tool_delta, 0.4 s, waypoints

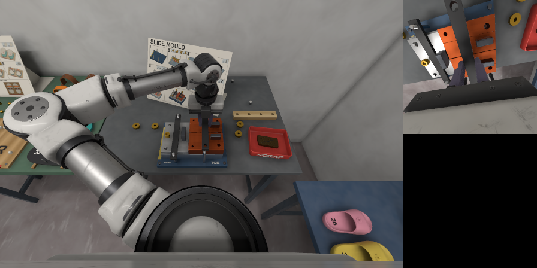R 14 472 390, 0 100 1, 100 0 0, 24. Base. Head 0 54. Camera 609, 0 81 58, 100 0 0

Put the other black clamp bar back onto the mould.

R500499504500500500476 B500500500 E499500
